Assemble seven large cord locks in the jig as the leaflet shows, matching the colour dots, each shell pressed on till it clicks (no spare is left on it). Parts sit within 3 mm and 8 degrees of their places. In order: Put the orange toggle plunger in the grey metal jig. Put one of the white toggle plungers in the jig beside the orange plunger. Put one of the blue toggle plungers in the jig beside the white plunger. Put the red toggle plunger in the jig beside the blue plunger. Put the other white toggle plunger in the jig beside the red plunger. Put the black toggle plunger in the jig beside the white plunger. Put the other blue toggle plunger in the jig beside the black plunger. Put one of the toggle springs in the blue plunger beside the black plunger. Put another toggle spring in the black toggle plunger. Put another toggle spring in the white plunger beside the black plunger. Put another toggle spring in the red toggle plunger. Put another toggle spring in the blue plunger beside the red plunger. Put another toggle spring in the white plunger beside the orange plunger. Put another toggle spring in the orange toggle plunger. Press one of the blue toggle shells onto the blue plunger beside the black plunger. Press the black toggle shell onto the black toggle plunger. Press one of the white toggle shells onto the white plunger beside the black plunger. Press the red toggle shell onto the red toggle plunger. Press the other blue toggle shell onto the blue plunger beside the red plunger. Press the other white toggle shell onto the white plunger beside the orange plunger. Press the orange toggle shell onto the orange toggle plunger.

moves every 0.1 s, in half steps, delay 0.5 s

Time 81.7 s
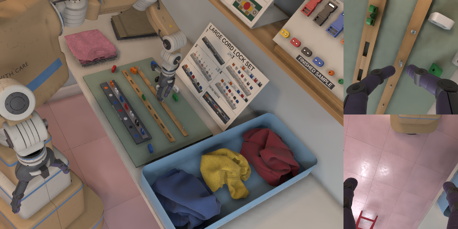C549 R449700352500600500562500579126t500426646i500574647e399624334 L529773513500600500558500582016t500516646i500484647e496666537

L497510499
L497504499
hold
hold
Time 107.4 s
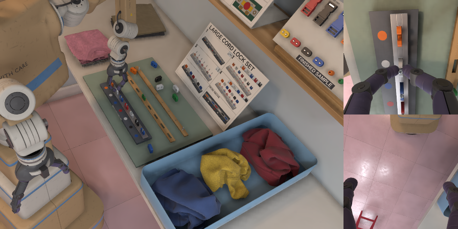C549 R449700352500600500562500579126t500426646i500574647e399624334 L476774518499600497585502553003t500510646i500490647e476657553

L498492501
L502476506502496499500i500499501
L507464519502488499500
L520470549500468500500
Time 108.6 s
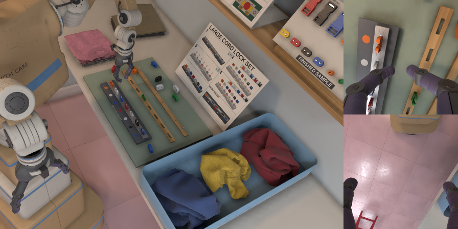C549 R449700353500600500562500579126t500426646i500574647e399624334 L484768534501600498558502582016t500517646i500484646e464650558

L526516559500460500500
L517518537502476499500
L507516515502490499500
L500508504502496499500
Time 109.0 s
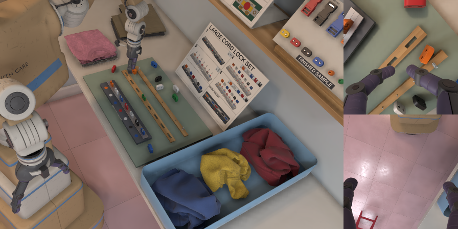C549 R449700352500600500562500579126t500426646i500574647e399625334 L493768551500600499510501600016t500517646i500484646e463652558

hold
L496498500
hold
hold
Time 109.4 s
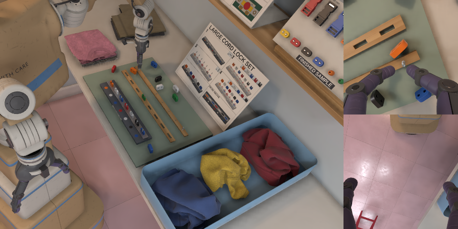C549 R449700353500600500562500579126t500426646i500574647e399625334 L498772562500600499484501599016t500517646i500484646e467656558

L500504500
L500512500
L500516500
L499516498
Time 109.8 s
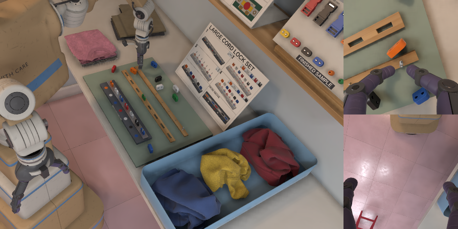C549 R449700352500600500562500579126t500426646i500574647e399625334 L498773562500600500483500599016t500517646i500484646e467656557

L497510499
L497504499t500496500i500504500
hold
L497498499t500496500i500504500
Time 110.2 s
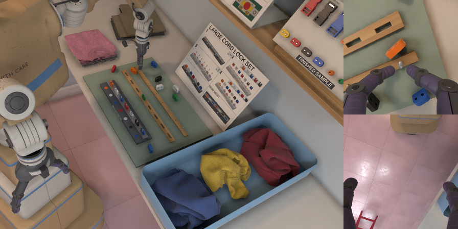C549 R449700352500600500562500579126t500426646i500574647e399625334 L499775562500600500483500599016t500517646i500484646e469657557

Li500502500
Li500502499
Lt500498500i500503500
Lt500499500i500502500
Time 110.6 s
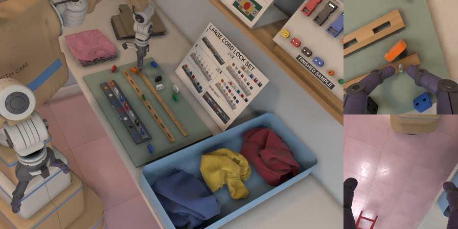C549 R449700352500600500562500579126t500426646i500574647e399625334 L499778562500600500483500599013t500515646i500485646e471659556

Li500501500
Lt500499500i500502500
hold
L497492499
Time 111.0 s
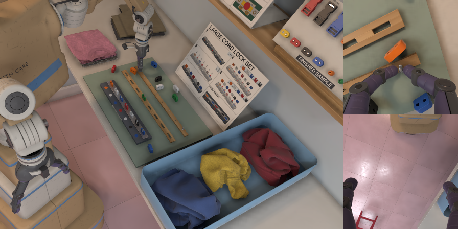C549 R449700352500600500562500579126t500426646i500574647e399625334 L499778562500600500483500599006t500512646i500489646e471659556

L497472499500502500500i500502499
L495450496500506500500t500498500
L480446477500526500500
L465452456500548500500
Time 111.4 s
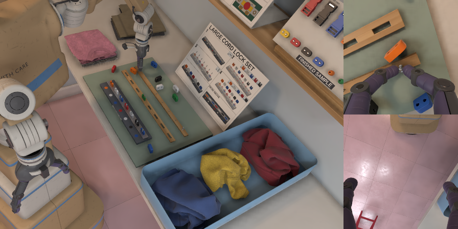C549 R449700352500600500562500579126t500426646i500574647e399625334 L499778562500600500483500599004t500511646i500490646e471659556

L455468445500564500500e471470507
L454484444500570500500e483482504
L454494444498574501500e497488499
L454496444498572501500e499490498
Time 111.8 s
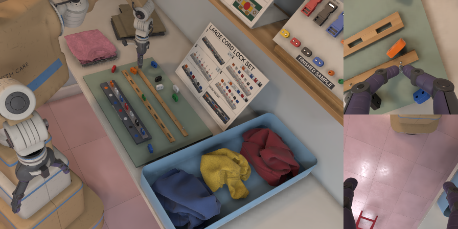C549 R449700352500600500562500579126t500426646i500574647e399625334 L497770560500600500491500600004t500510646i500490646e466653558

L453496442500572500500
L451496441500570500500
L452498443500560500500
L455502445498546501500
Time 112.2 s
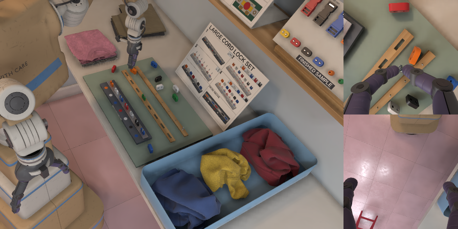C549 R449700352500600500562500579126t500426646i500574647e399624334 L488766549500600500539500592004t500510646i500490646e461648559

L467506459498526501500
L478508476
L489504490
hold
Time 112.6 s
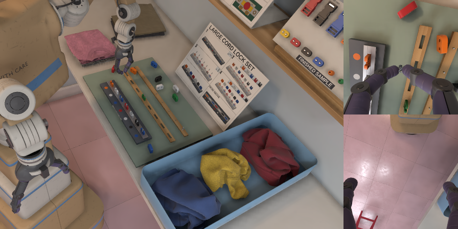C549 R449700352500600500562500579126t500426646i500574647e399624334 L479766537500600500578499563004t500510646i500490646e462647558

hold
hold
hold
hold
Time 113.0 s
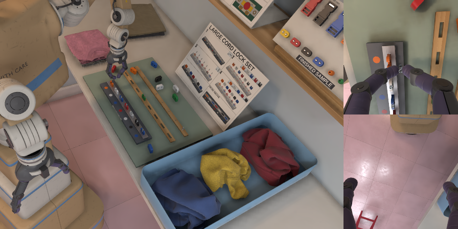C549 R449700352500600500562500579126t500426646i500574647e399624334 L474768531500600500585500553004t500510646i500490646e465649558

L498500501
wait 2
L497496499
hold
L491496497502500499500
L480498487502500496500
L475500483504500495500e501510502
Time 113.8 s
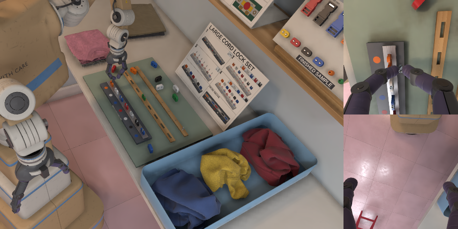C549 R449700352500600500562500579126t500426646i500574647e399624334 L474768531500600500584500554004t500510646i500490646e465649558

L477502486e501512502
L486506493
L493510497
L497512499
L497514499
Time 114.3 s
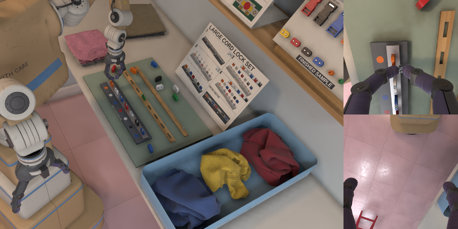C549 R449700352500600500562500579126t500426646i500574647e399624334 L471768529502600501584498554004t500510646i500490646e465650558

L497512499e525508491
L497510499
L497506499
hold
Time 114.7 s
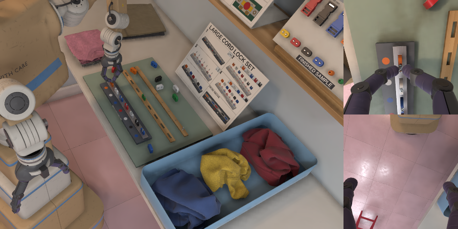C549 R449700352500600500562500579126t500426646i500574647e399624334 L470771528502600502584497554004t500510646i500490646e467652557

hold
hold
Li500501500
Lt500499500i500501500
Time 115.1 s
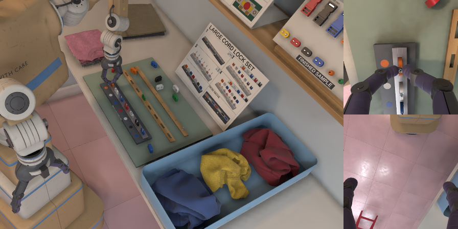C549 R449700352500600500562500579126t500426646i500574647e399624334 L470774528502600502584498554004t500510646i500490646e471654556

Lt500502500i500498500
Lt500505500i500496500
Lt500507500i500494500
Lt500505500i500496500
Lt500502500
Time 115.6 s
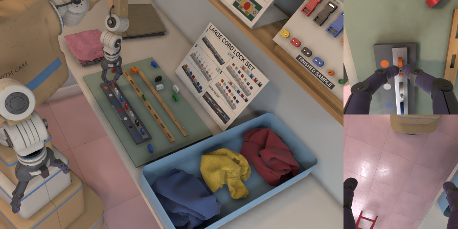C549 R449700352500600500562500579126t500426646i500574647e399624334 L470774528502600502584497554004t500510646i500490647e471654556

Li500499500
L500488496t500503500i500496500
L504470488
L517464468500502500500
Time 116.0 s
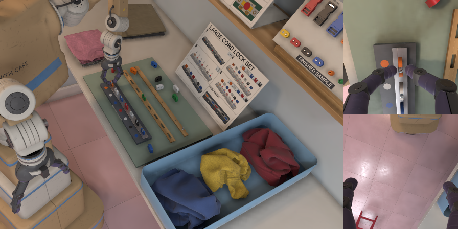C549 R449700352500600500562500579126t500426646i500574647e399624334 L470774528502600502584497554015t500517646i500485647e471654556

L535474437500504500500i500499500
L551488413500504500500
L561494402500506500500
L561498402498506501500
L559498403500506500500
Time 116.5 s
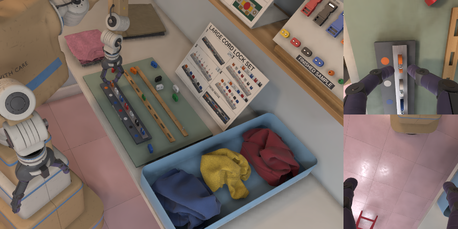C549 R449700352500600500562500579126t500426646i500574647e399624334 L471770526502600502584497553021t500519646i500482647e469652556

L556498402500506500500
L556496402501506502500
L558496401501508502500
L557498404500508500500
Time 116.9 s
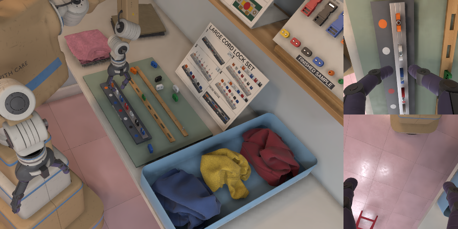C549 R449700352500600500562500579126t500426646i500574647e399624334 L482768508502600501587498550022t500520646i500481647e485661547

L557498404500506500500
L557496404500506500500e544512405
L557496404500506500500
L557498404499506498500
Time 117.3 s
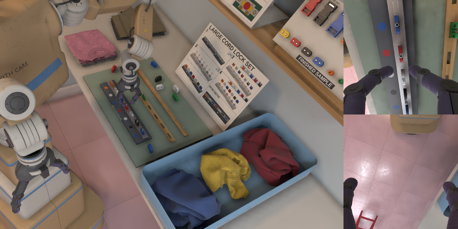C549 R449700352500600500562500579126t500426646i500574647e399624334 L494768488501600500589499546022t500520646i500481647e500670531

L553504412499506498500
L544510424
L530516447499502498500
L517520470
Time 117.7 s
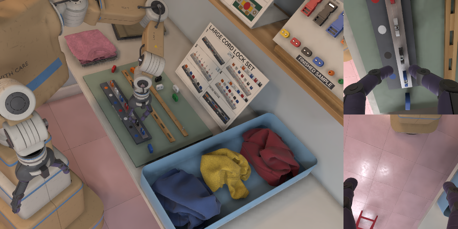C549 R449700352500600500562500579126t500426646i500574647e399624334 L507768467500600500591500542022t500520646i500481647e509674512

L505516490
L499508498
L497500499
hold
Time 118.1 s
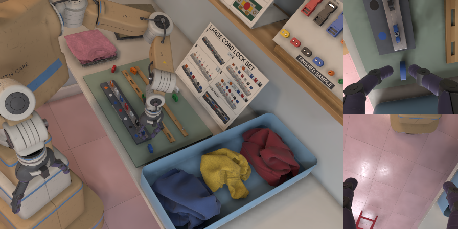C549 R449700352500600500562500579126t500426646i500574647e399624334 L518770450499600500592501539022t500520646i500481647e511676496

hold
hold
hold
L496496500
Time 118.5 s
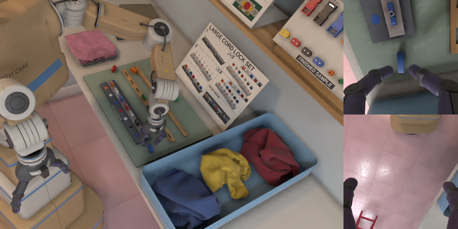C549 R449700352500600500562500579126t500426646i500574647e399624334 L519773447500600500592500539022t500520646i500481647e511678494

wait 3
L497506502
L497518502
L496524500
L497522499
L497516499
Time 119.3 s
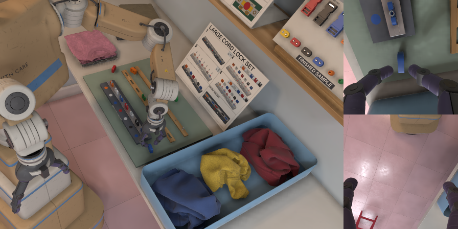C549 R449700352500600500562500579126t500426646i500574647e399624334 L519773447500600500592500539022t500520646i500481647e511678494

L497508499
hold
hold
Lt500494500i500505500
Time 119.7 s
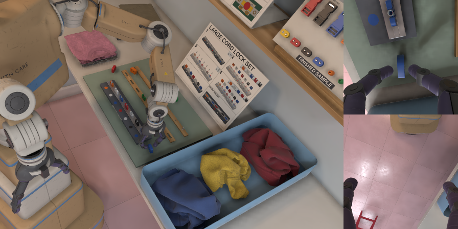C549 R449700352500600500562500579126t500426646i500574647e399624334 L519778448500600500592500539022t500520646i500481647e510680493

hold
Lt500494500i500505500
Lt500494500i500505500
Lt500494500i500505500
Lt500499500i500502500
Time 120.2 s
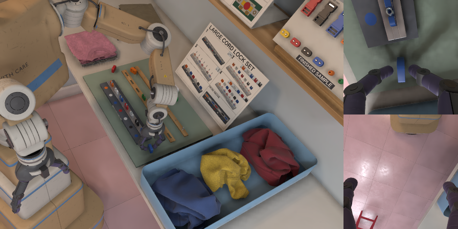C549 R449700352500600500562500579126t500426646i500574647e399624334 L519779447500600500592500539022t500520646i500481647e510681493

Lt500492496i500512495
Lt500484492i500523488
L497494499t500478488i500531482
L497470502t500480489i500530483
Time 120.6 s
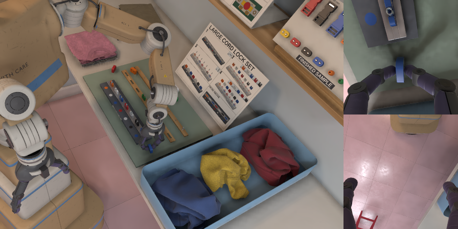C549 R449700352500600500562500579126t500426646i500574647e399624334 L519779447500600500592500539009t500512647i500487647e510681493

L494444506t500479489
L482434531500490500500t500480489i500530483
L466440558501480502500
L459464569501476502500e493476566
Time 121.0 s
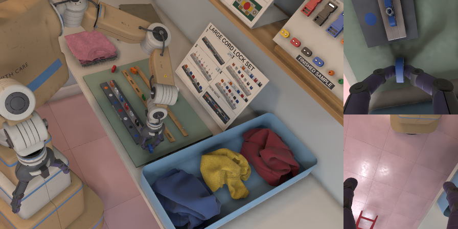C549 R449700352500600500562500579126t500426646i500574647e399624334 L519779447500600500592500539005t500510646i500488646e510681493

L459486566501480502500
L470500550501488502500
L481504529
L490502514
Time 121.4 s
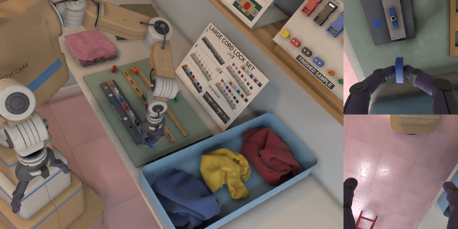C549 R449700352500600500562500579126t500426646i500574647e399624334 L517769452500600499590500543005t500510646i500488646e511675502

hold
hold
hold
L498502501498500504500
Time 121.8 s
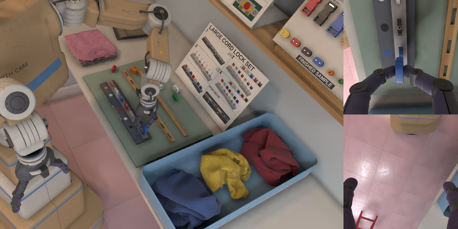C549 R449700353500600500562500579126t500426646i500574647e399624334 L510767464500600500585500553005t500510645i500488646e509674512

L499506503494500509500
L499512503
L498516501
L497520499
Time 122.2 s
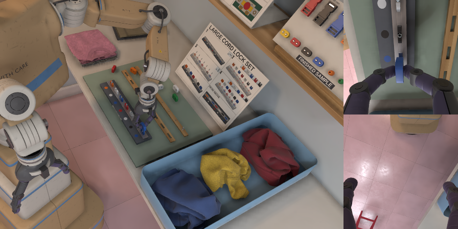C549 R449700352500600500562500579126t500426646i500574647e399624334 L510767465500600500585500553005t500510645i500488646e508674512

L497522499
L497520499
L497516502
L498510501
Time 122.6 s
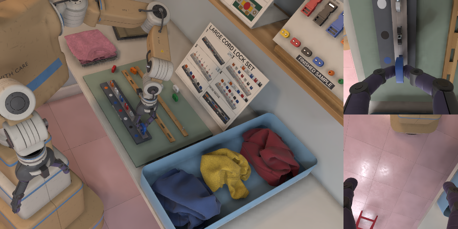C549 R449700353500600500562500579126t500426646i500574647e399624334 L510770465495600497584505553005t500510645i500488646e508675514

L498510501
L496510500
hold
L497508502500500500500
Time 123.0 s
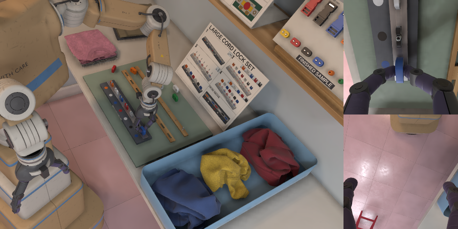C549 R449700352500600500562500579126t500426646i500574647e399624334 L510774465495600497585505553004t500509645i500488646e508677513

hold
L497498499
hold
hold
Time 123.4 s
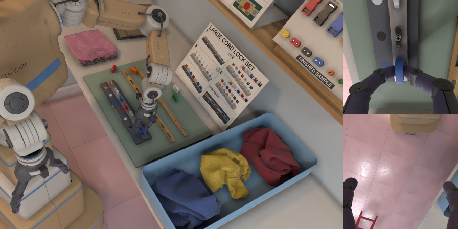C549 R449700352500600500562500579126t500426646i500574647e399624334 L510775465496600497584505553004t500509645i500488646e507677513

hold
L497496499
hold
hold
